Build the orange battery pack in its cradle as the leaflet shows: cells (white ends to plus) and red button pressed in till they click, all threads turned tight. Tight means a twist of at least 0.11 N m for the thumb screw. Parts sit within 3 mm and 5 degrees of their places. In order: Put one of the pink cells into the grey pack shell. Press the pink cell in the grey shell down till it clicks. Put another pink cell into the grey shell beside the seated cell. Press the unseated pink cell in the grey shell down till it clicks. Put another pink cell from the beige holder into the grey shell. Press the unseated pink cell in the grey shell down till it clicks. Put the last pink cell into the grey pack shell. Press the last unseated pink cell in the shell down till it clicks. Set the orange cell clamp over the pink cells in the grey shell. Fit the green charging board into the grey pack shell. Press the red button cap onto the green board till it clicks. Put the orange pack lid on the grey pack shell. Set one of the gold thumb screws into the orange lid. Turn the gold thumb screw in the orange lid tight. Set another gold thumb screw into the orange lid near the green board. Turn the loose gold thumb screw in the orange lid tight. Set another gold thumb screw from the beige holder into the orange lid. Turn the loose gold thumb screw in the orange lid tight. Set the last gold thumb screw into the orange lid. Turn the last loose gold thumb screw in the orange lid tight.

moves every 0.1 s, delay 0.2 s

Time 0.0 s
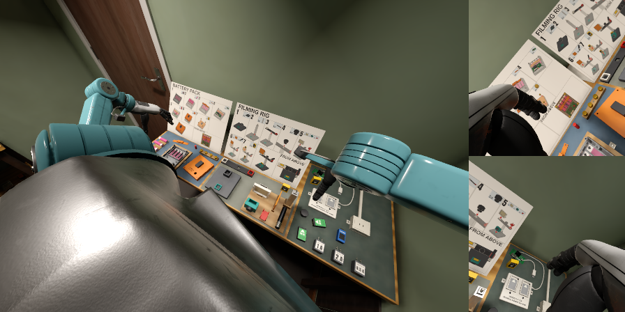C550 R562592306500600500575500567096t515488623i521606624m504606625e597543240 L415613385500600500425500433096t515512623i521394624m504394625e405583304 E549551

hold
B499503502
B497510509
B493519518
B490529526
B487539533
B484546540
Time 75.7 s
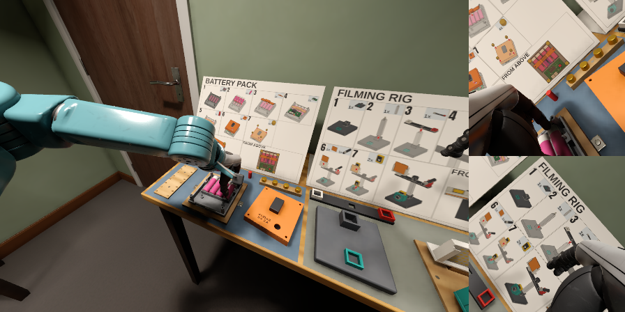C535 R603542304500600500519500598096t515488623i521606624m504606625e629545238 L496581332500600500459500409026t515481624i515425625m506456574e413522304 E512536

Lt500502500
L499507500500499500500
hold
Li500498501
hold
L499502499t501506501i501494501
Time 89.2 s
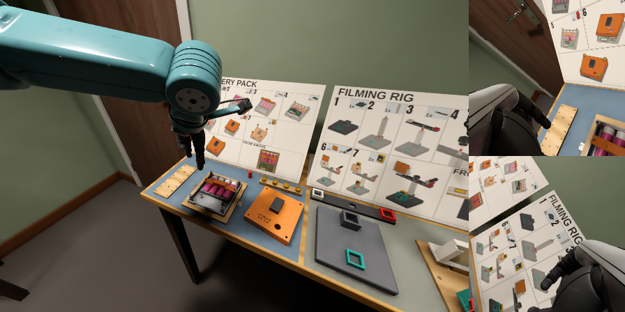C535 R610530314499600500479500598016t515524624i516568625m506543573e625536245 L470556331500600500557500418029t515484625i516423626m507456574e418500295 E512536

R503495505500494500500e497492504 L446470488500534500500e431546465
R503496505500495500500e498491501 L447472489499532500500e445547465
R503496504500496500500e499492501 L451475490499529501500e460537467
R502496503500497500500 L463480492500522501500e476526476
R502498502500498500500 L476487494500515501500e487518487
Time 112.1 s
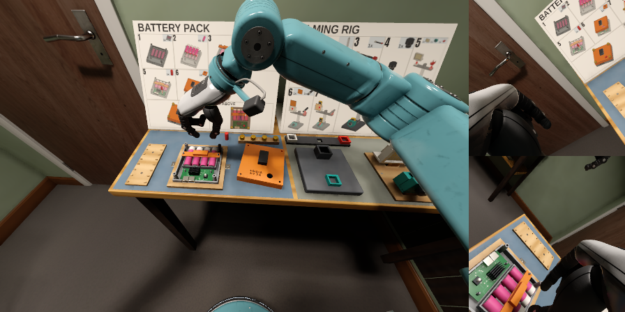C548 R482561327501599514400500506010t515529624i516564624m507543573e571537311 L406531296500600500516500401029t515484625i516423626m507456574e368520225 E491549

R520524538492502500500t500499500i499500500m500500501
R510525520495502500500
R504519508498501500500i500503501
R501510502i500501500
hold
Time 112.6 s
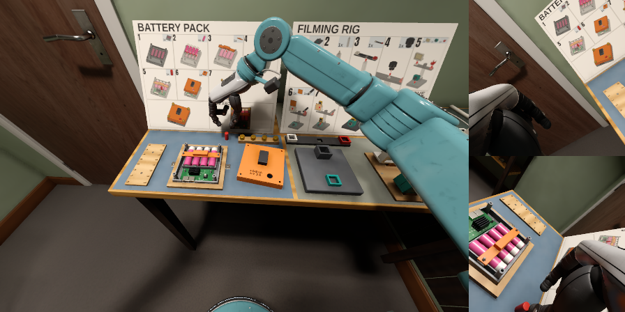C548 R492570346500600500400500510011t515528624i515566625m506543574e573543311 L406531296500600500516500401029t515484625i516423626m507456574e368520225 E491549

hold
hold
R500505499500501500500e503499499
R500510499
R500513500
R500514500
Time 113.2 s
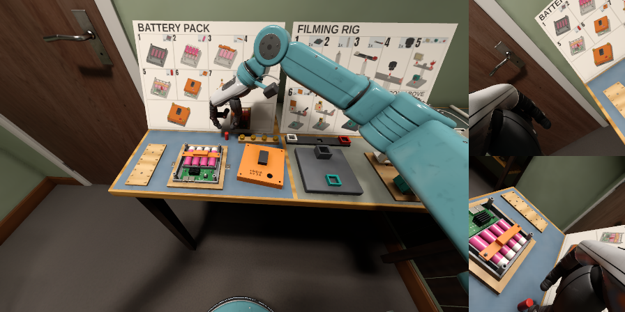C548 R492572346500600500400500510013t515527624i515566625m506543574e574544311 L406531296500600500516500401029t515484625i516423626m507456574e368520225 E491549

R500512500
R500509500
R500506500
hold
hold
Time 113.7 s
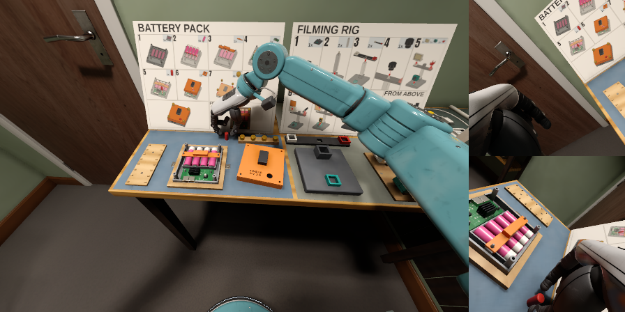C548 R492579346500600500401500510013t515527624i515566625m506543574e575547310 L406532296500600500516500401029t515484625i516423626m507456574e368520225 E491549

Rt500503500i500497500
Rt500505500i500495500
hold
Rt500504500i500495500
Rt500504500i501495500
Ri501495500
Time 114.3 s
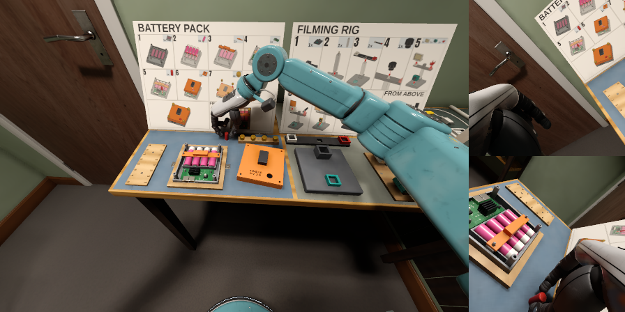C548 R492579346500600500401500510007t515531624i515562625m506543574e575548310 L406532296500600500516500401029t515484625i516423626m507456574e368520225 E491549

Rt500504500i501495500
Rt500501499i500497499
Rt501507498i501492497m500500498
Rt501513495i502487494m500500497
Rt501516495i502486495
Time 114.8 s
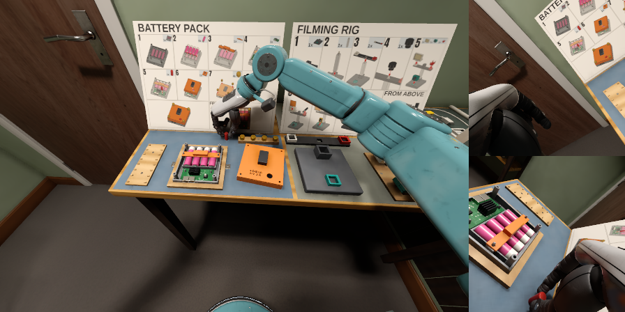C548 R492579346500600500401500510002t515534625i516558626m506543574e575548310 L406532296500600500516500401029t515484625i516423626m507456574e368520225 E491549

Ri502487495m500500497
Rm500500497
Rm500500497
Rm500500497
hold
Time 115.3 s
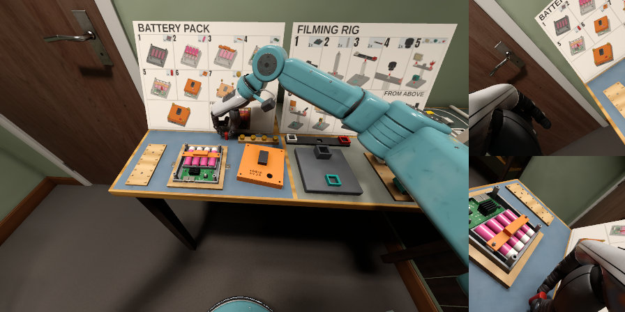C548 R492579346500600500401500510000t515535624i516557625m506544569e575548310 L406532296500600500516500401029t515484625i516423626m507456574e368520225 E491549

R500495500500501500500t502514495m500500497
R500485500500502500500
R499472498500509500500m500500497
R498461494500520500500
R496459486500529500500m500500497
R492465473500534500500e506472499
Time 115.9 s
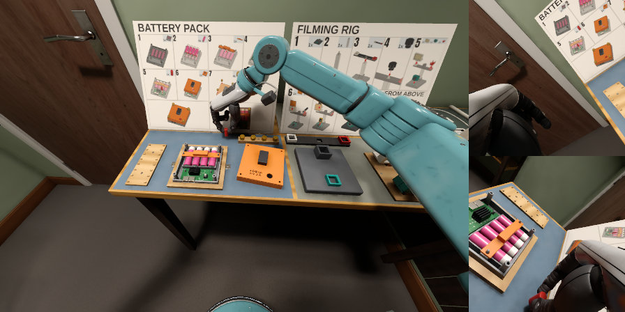C548 R492575346500600500401500513000t515535624i516557625m506544566e575545310 L406532296500600500516500401029t515484625i516423626m507456574e368520225 E491549

R487477460500535500500e499473500
R484489450500534501500
R482499446499534501500
R482506446499534500500
R485515455500534500500
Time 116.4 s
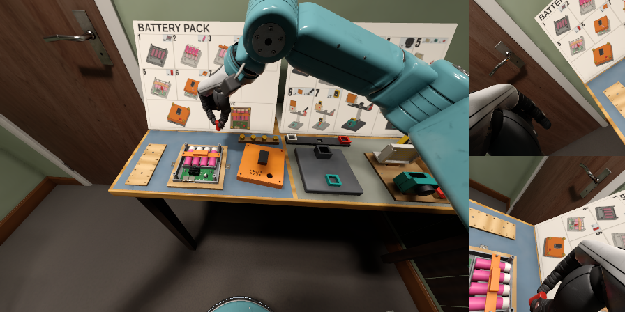C548 R488558333501600500422500563000t515535624i516557625m506544563e575531310 L406531296500600500516500401029t515484625i516423626m507456574e368520225 E491549

R489527467500533500500e457489500
R494531481499526500500e469488498
R497526492499514500500e484488497
R500517498500505500500e495492498
R500508500
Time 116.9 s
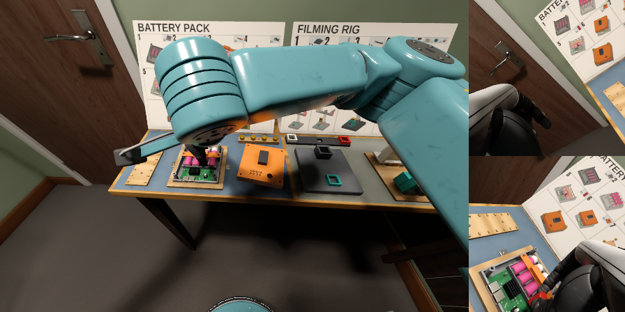C548 R481568309500600500474500597000t515535624i516557625m506544563e556524311 L406531296500600500516500401029t515484625i516423626m507456574e368520225 E491549

hold
hold
hold
hold
R500501500499500501500
R501502499
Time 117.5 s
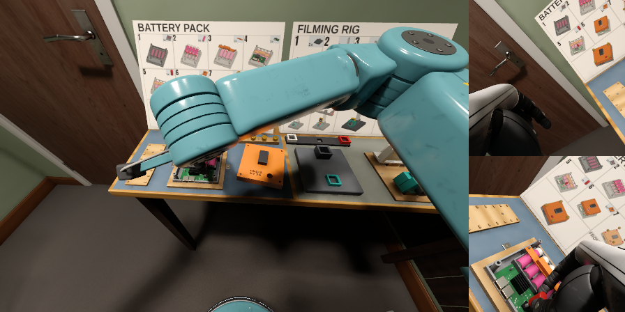C548 R480572309500600500478500598000t515535624i516557625m506544563e554523311 L406531296500600500516500401029t515484625i516423626m507456574e368520225 E491549

R501504499
R500505500
R500505500
R500505500
R500505500
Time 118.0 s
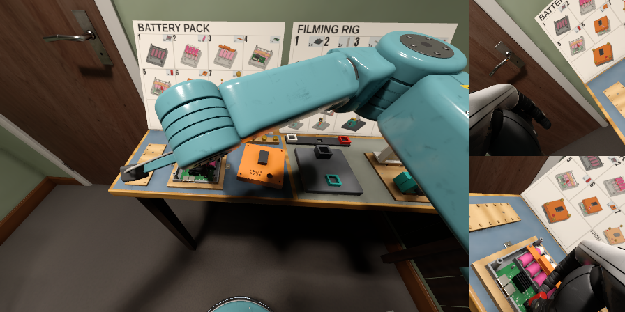C548 R481573308499600500478500598000t515535624i516557625m506544563e555524311 L406531296500600500516500401029t515484625i516423626m507456574e368520225 E491549

R500505500
R500504500
R500505500
R500507500
R500508500
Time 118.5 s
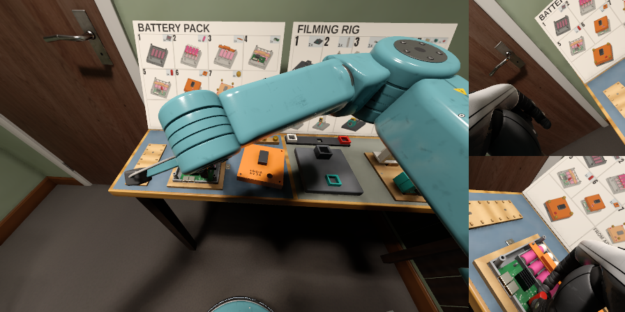C548 R481576309499600500478500598000t515535624i516557625m506544563e555525311 L406531296500600500516500401029t515484625i516423626m507456574e368520225 E491549

hold
hold
R500503500
R500500499t502511497i502490497m500501500
R500500499t500504499i500496499
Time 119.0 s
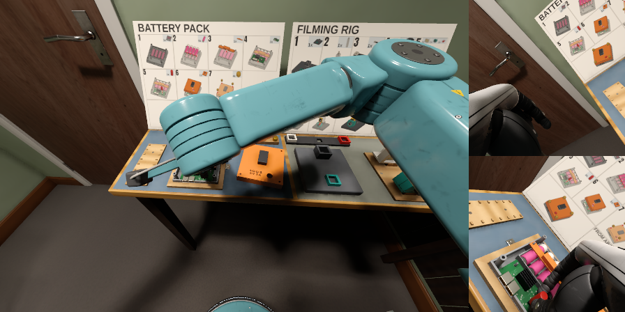C548 R480576309499600500478500598000t515535624i516556625m506544563e555526311 L406531296500600500516500401029t515484625i516423626m507456574e368520225 E491549

R500500500t500499500i500501500m500499500
Rt500499500m500499500
Rt500498500i500502500
Rt500498500i500502500
Rt500497500i499503500
hold
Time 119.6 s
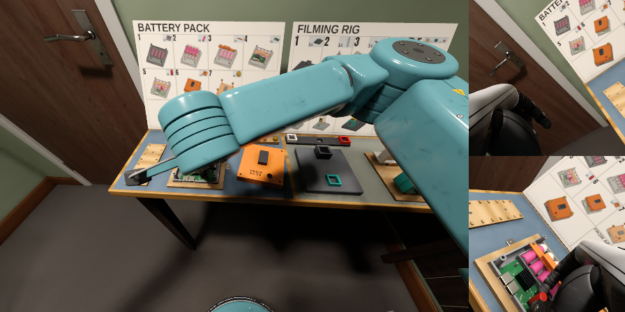C548 R480576308499600499478500598003t515533624i516559625m506544563e555525311 L406531296500600500516500401029t515484625i516423626m507456574e368520225 E491549

Ri499504500m500500505
Rm500500504
R500498500m500500508
R500490500i500501500
R501480500500499500500t500497500i500503500
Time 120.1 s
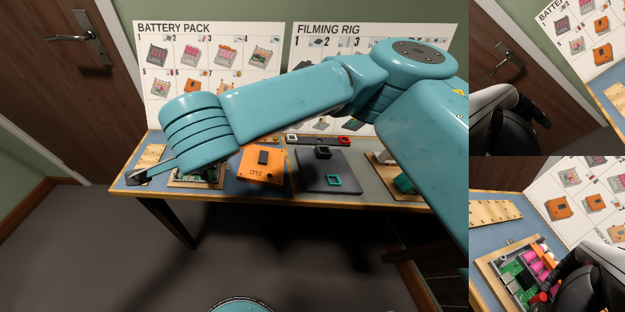C548 R480576308499600499478500598008t515530624i515563625m507543567e555525311 L406531296500600500516500401029t515484625i516423626m507456574e368520225 E491549

R507471502500488500500t500492500i500508500m500500502
R516467505500476500500m500500502e542488497
R532473509500468500500m500500502e565498494
R545484512500464500500e579510487
R555494515500463500500m500500501
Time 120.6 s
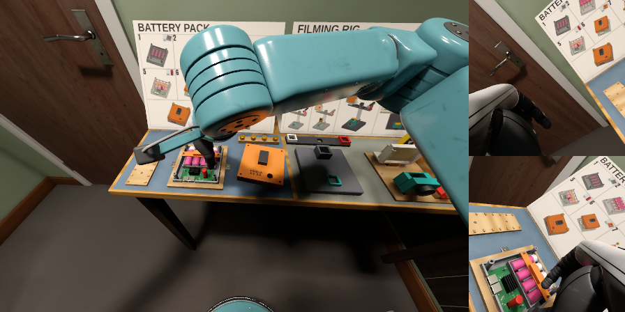C548 R485563310500600500457500590019t515523624i515571625m507543573e563521310 L406531296500600500516500401029t515484625i516423626m507456574e368520225 E491549

R558501516500463500500
R552510515500464500500
R542516513500466500500
R526519508500473500500
R512519504500481500500
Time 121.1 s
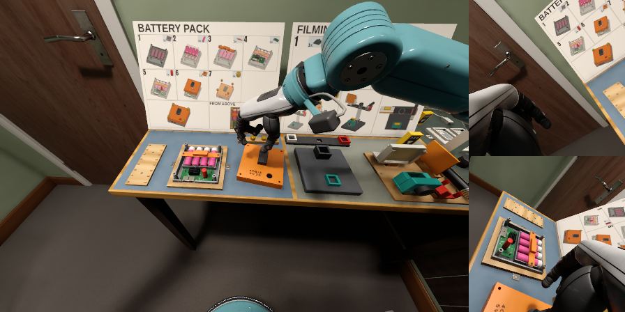C548 R512563318499600500411499545020t515522624i515572625m507543574e602531299 L406532296500600500516500401029t515484625i516423626m507456574e368520225 E491549

R504512501500490499500
R501505500
R500501500
hold
hold
R500505500
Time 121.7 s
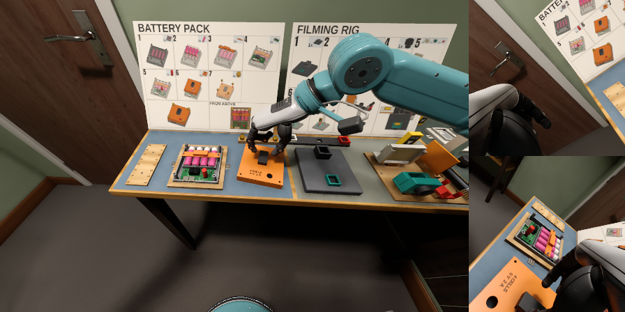C548 R517570319500600500403500523020t515522624i515572625m507543574e608537295 L406532296500600500516500401029t515484625i516423626m507456574e368520225 E491549

R500510500
R500513500
R500513500
R500512500
R500510500
hold
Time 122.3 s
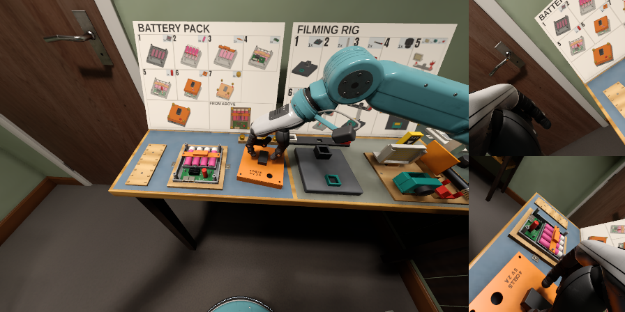C548 R517574319500600500403500523020t515522624i515572625m507543574e608540295 L406532296500600500516500401029t515484625i516423626m507456574e368520225 E491549

hold
hold
Rt500504500i500495500
hold
Ri500495500
Rt500503501i500495500
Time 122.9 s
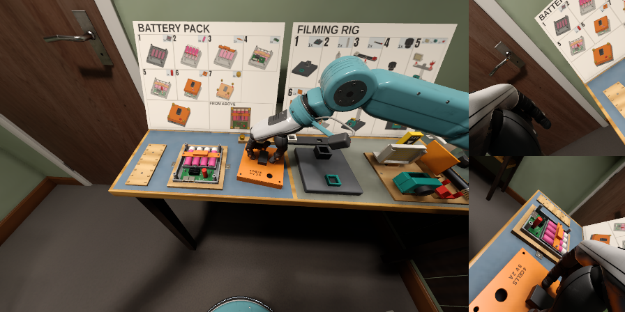C548 R517577319500600500403500523019t515523624i515571625m507543574e608541295 L406532296500600500516500401029t515484625i516423626m507456574e368520225 E491549

Rt500503501i500495500
Rt500504500i500495500
Rt500501500i500494500
Rt501505499i501495499
Rt501512497i502489496m500500498
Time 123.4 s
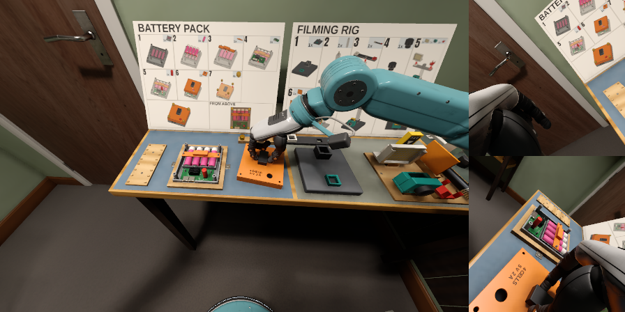C548 R517577319500600500403500523012t515527625i515564626m507543574e608541295 L406532296500600500516500401029t515484625i516423626m507456574e368520225 E491549

R500501500t502520494i503484494m500500497
Rt502520494i503483494m500500497
Rt502520494i503483494m500500497
Ri502482494m500500497
Rm500500497
Rm500500497
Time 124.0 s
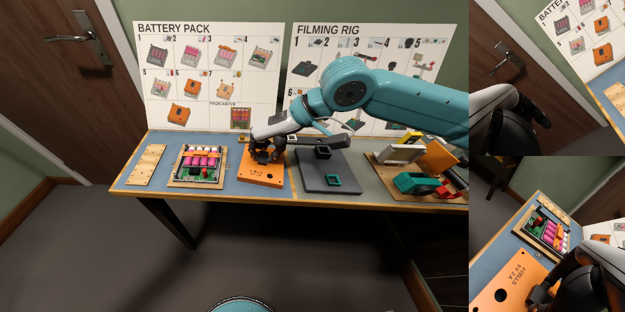C548 R517577319500600500403500523009t515529624i516562625m507543571e608541295 L406532296500600500516500401029t515484625i516423626m507456574e368520225 E491549

R500498501
R500489500500499500500m500500497
R499476500e497487503
R493461500500497500500m500500497e489481509
R483453501500496500500e479477515
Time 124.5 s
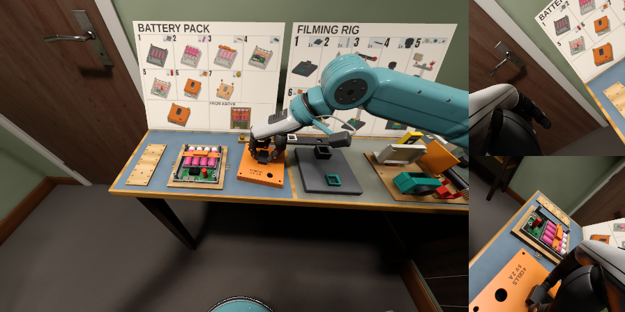C548 R517575319500600500403500523009t515529624i515562626m507544567e608540295 L406532296500600500516500401029t515484625i516423626m507456574e368520225 E491549

R464460500500495500500e465479523
R447474500500494500500m500501499e451482528
R438490500500494499500e443488527
R436499501500495500500e442493522
R441509500501495501500e447500516
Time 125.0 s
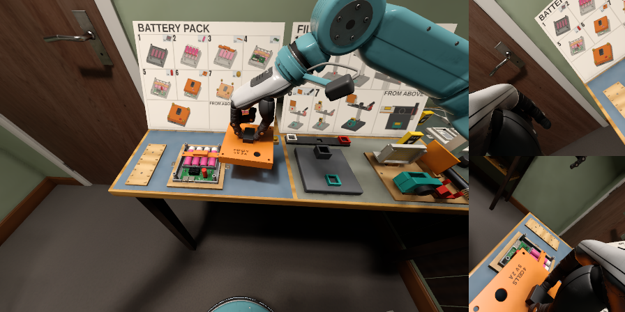C548 R503556319500600500401500515009t515529624i515562626m507544564e594530304 L406531296500600500516500401029t515484625i516423626m507456574e368520225 E491549

R449520500501495501500e456507511
R468524500500496501500
R486523500500498501500
R497514501
hold
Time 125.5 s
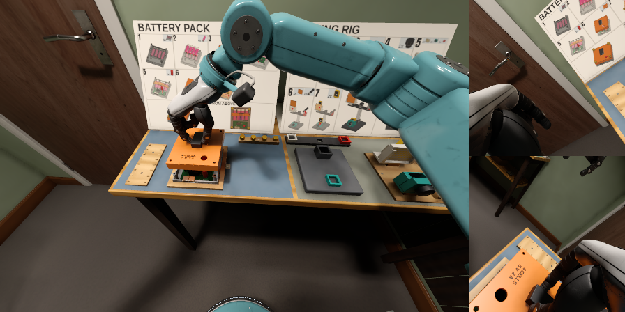C548 R476562319501600499400501506009t515529624i515562626m507545563e569530311 L406532296500600500516500401029t515484625i516423626m507456574e368520225 E491549

hold
hold
hold
R501501500
R501502500500499500500
R500503500
